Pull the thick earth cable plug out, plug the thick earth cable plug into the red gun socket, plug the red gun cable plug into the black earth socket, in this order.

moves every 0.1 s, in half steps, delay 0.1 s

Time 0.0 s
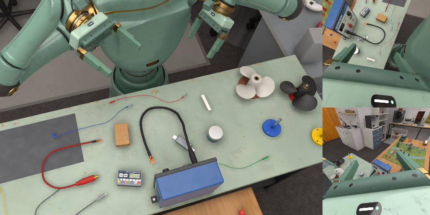C564 R485655355578522441445479419110e395688359 L542701403460579455455526585110e624694445

hold
R500500502 L500502498500498500500
L500504492500494500495
L498510482502490502500
L498516472504484502494
L498524460506476502500
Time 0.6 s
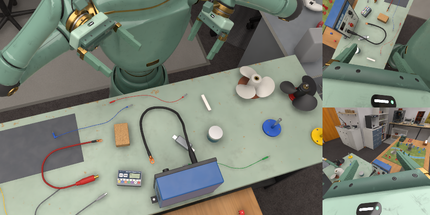C564 R485655355577522441445479419110e395688359 L542703401461580453451525584105e623694444

L498530448506468504495
L498532442506464504500
L498534440506464504494
L496534440506464504500
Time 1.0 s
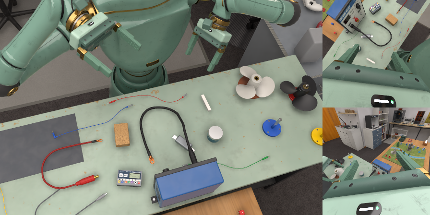C564 R485655355577522441445479419110e395688359 L542709390469581450434520573094e621695438

L496536438508462504494
L498536438508462504500
L498536440506462506494
L498536442506462506500
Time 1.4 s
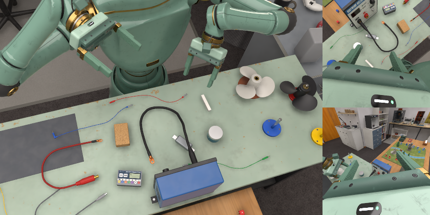C564 R485655355577522441445479420110e395688359 L541716377480583448417513554082e615697429

L498536440506462504494
L498536438508462504500
L496536440508462504494
L496536442506462504500e464496464
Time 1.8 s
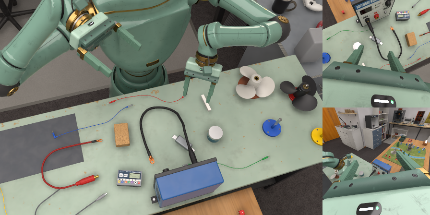C564 R485655355577522441445479420110e395688359 L541724364491586449405507530070e609698421

L498534442506462504494e466482468
L498534440506462504500e464482468
L496536442506462504495e458486466
L496538444506464504500e456492468
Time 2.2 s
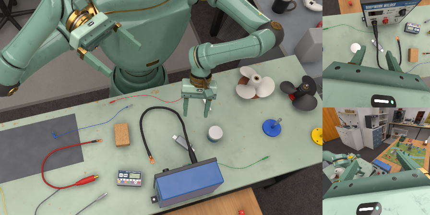C564 R485655355577522441445479420110e395688359 L541733350503589454400503500053e599696412

L498538444506466504496e456492470
L500542448506472504500e460502474
L500546454504478504497e464518478
L502552460502484504500e470528484
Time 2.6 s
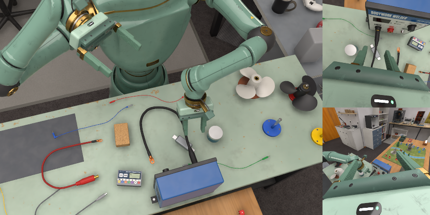C564 R485655355577522441445479420110e395688359 L541741340510591459402501479049e592695407

L504556466500490502500e478522490
L506554472e484518492
L504548478
L504536486
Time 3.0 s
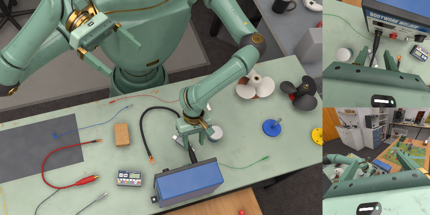C564 R485655355577522441445479419110e395688359 L542752332512591461404500471046e587700404

L502522492498500500497
L502510496
L500504498500500500500
hold
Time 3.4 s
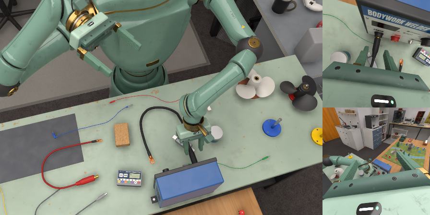C564 R485655355578522441445479419110e395688359 L543758330512591461404500471043e586703404

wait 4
L500498502
hold
hold
hold
L502506498
L502518494500500500494
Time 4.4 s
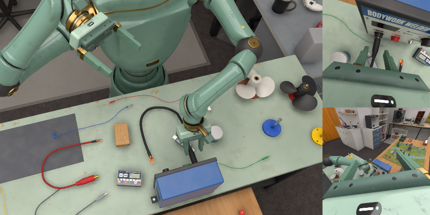C564 R485655355578522441445479419110e395688359 L543758330512591461404500471043e585703404

L504532488
L504538484500502500496
L504538486
L504532488
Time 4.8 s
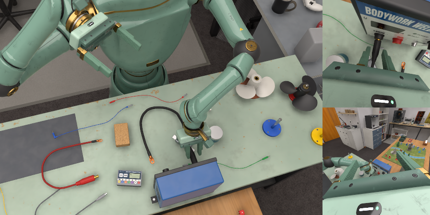C564 R485655355577522441445479419110e395688359 L543764327512591461404500472033e584707403

L502524490
L500514494
L500506498
hold
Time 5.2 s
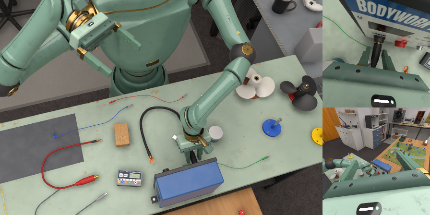C564 R485655355577522441445479419110e395688359 L544770325512592461404500472033e582710403

hold
L500498502500500500467
hold
hold
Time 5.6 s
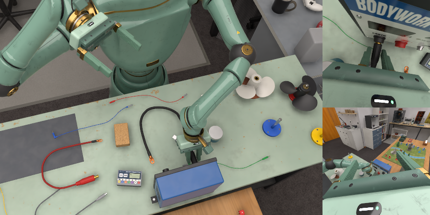C564 R485655355578522441445479419110e395688359 L544770325512591461404500472021e582711403

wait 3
L500500504
L498500508
L496498518
L494498526e514490504
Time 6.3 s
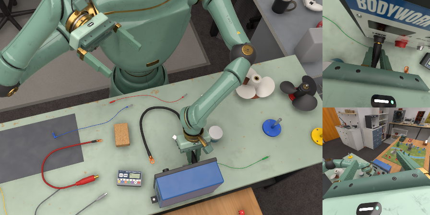C564 R485655354578522441445479419110e395688359 L544770325512591460404500472021e582711403

L490498532e514486504
L490498528e510486502
L484498516e498490498
L476500506
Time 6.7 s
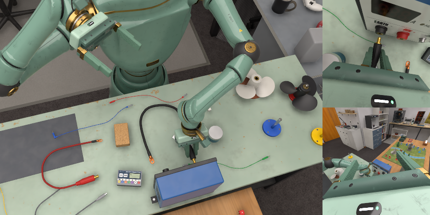C564 R485655355578522441445479419110e395688359 L542770331512591461404500472021e585708404

L462498496
L456498488
L454498484
L456500484
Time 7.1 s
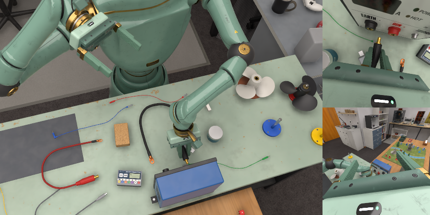C564 R485655355577522441445479419110e395688359 L534770329512592462404500472021e579708402

L466498488
L478498492
hold
L498498500
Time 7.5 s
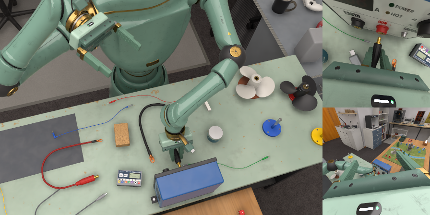C564 R485655355577522441445479419110e395688359 L528770327512592461404500472021e572708399

hold
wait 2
L500498498
L500498494498500500500
L502496490
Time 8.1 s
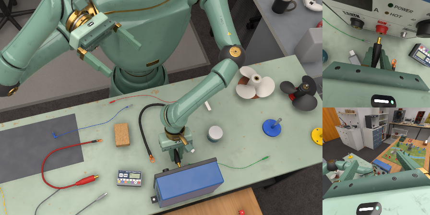C564 R485655355578522441445479419110e395688359 L528770326512591461404500472021e571708399

L504496488
L504498486
L502500488
L504498488
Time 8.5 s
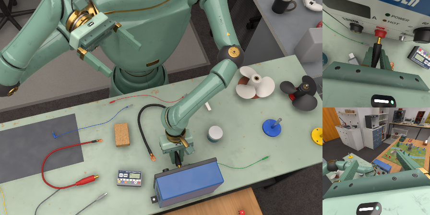C564 R485655355577522441445479419110e395688359 L529770324511591461404500472021e570709399

L504496486
L504498486
L502498490
L504498488
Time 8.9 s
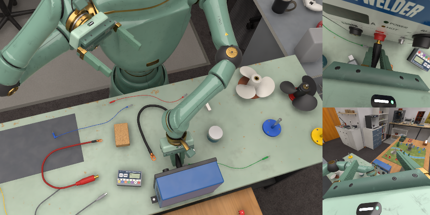C564 R485655355578522441445479419110e395688359 L529770322511592461404500472021e568709398

R500500498 L504498486
L504498484
L504498484
L504498490
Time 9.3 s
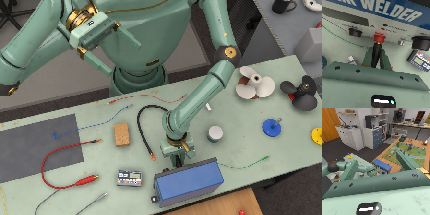C564 R485655355578522441445479419110e395688359 L530770321512592461404500472021e567709398

L504498486
L504498484
L506498482
hold
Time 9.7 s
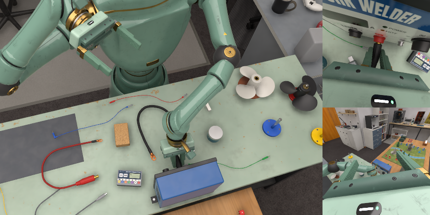C564 R485654355578522441445479419110e395688359 L530770321511592462404500472021e567709398

hold
L500500498498500500500
L500498500496500498500
hold
hold
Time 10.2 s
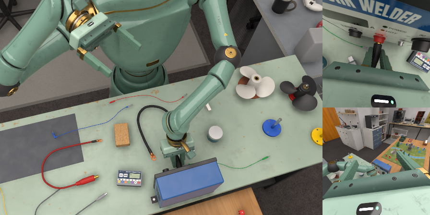C564 R485655354577522441445479419110e395688359 L530770321512591461404500472021e568709398

hold
hold
L498496502
L498496504
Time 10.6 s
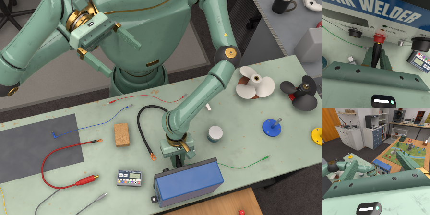C564 R485655354577522441445479419110e395688359 L530770321512591461404501472021e567709398

L498496506
hold
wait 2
L500498502
hold
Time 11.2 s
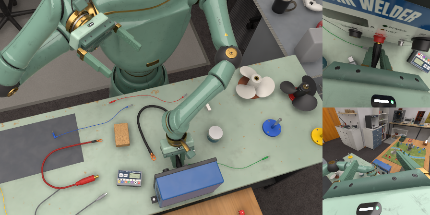C564 R485655354578522441445479419110e395688359 L530770321512591461404501472021e568709398

hold
hold
R496506498500498502500 L500498502500500500511
R490516494500496504495 L500496504
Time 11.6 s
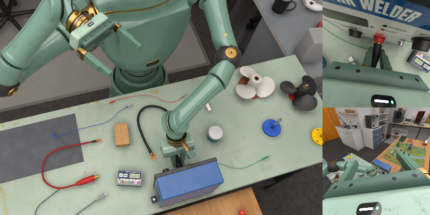C564 R485655354578522441445479419110e395688359 L530770321512591460404501472021e568709398

R482532486500494506500 L498490508
R474548478502490510494 L498484510
R468558470502488514500e411518593 L496474514
R466562470502486516500e395468641 L496468516
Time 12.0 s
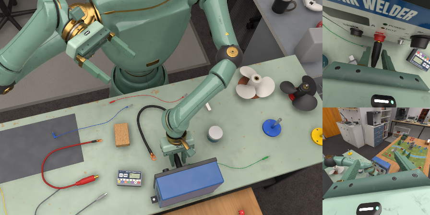C564 R482661351579527445450477417099e387694365 L529768322512591460404500472032e569708398

R464568470502484518494e407436657 L502458522
R458576466502482518500e445442628 L512450528
R454584458502482520493 L528448532500500500505
R450590454502482520500 L550448536
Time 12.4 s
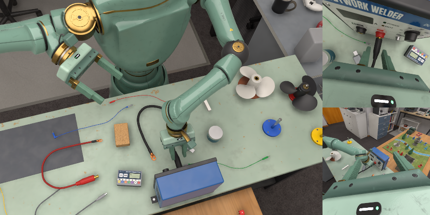C564 R475676345581538455464473411093e370686393 L530760326512591460404500472032e574702399

R452590458504480522494 L568452540502500500506
R452590460504480524500 L582454545
R452592458504480524494 L592458547502500500505
R452594458504480524500 L594460547
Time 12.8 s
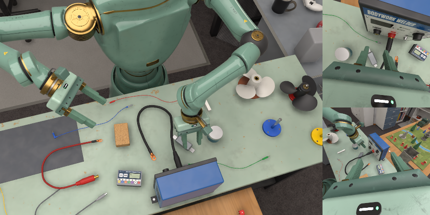C564 R465695335580551468481471406080e368685398 L542750335512591460404500472041e589695405

R452592458502480524493 L588462543502500500503
R452592458502480524500 L578464538
R452592460504480522494 L560472530
R450592458504482522500 L540482520
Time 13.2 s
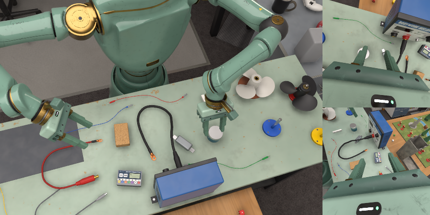C564 R454714326574564480500471404067e370687393 L560741344512591460404500472049e605690417

R450590458502482524494 L524490510
R450590458502480524500
R452590458504480524494 L504498502
R454590460504482522500
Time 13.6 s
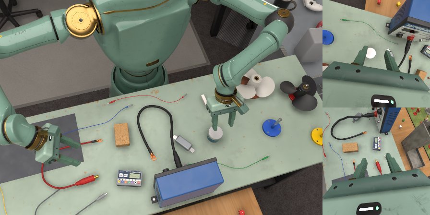C564 R444733317565575492518475405055e373693384 L566739346512591460404500472049e609689421

R462586464502484520496
R474582470502486518500
R490576478500490514500
R508568486500494510500
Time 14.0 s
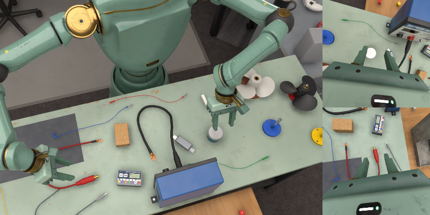C564 R436752309555583502533481407045e379702375 L566739347512591461404501472049e609689421

R518560494
R522548500
R518534502498500502500
R514520500
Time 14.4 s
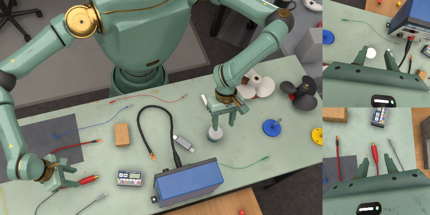C564 R438765308551586504536483408045e383708371 L566739346512591461404501472049e609689421

R508512500
hold
R500500502
hold
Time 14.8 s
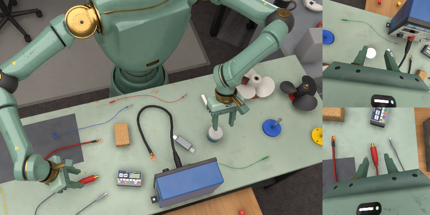C564 R440768307551586504536482409045e384709370 L566739346512591461404501472049e609689421

hold
hold
R498502504500500500497
R498508506500502500500
R500518508500502500494
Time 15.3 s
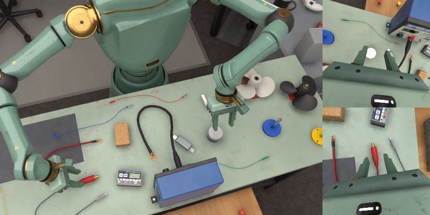C564 R440768308551586503536482409042e384709370 L566739346512591461404501472049e609689421

R506526510500502500490
R512530508500502500500
R516530504
R514526502
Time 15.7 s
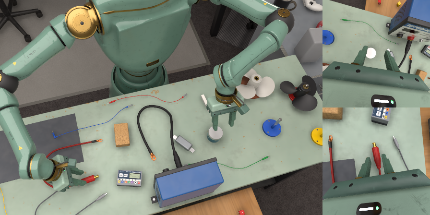C564 R442775309551586503535482408032e384711371 L566739347512591461404501472049e609689421

R512522502
R508514502e504500494
R506508502
R502502500
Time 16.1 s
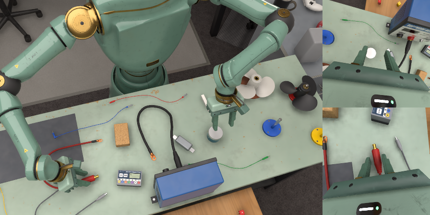C564 R444778310551586503535482408032e385712370 L566739347512591461404501472049e609689421

hold
R500500500500500500468
hold
hold
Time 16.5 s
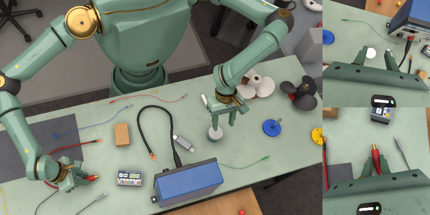C564 R444779310551586503535482408021e385712369 L566739347512591461404501472049e609689421

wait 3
R500494502
R500486502
R502472502502502498500
R502456502502504496500
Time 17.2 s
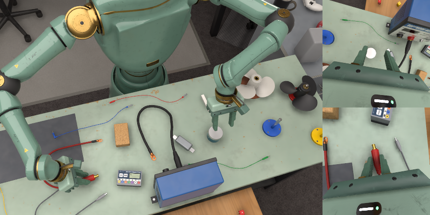C564 R444777310551586503535483408021e385712370 L566739346512591461404501472049e609689421

R506436502504506496500
R508420504508510494500
R512406504510512490500
R514396506512514488500
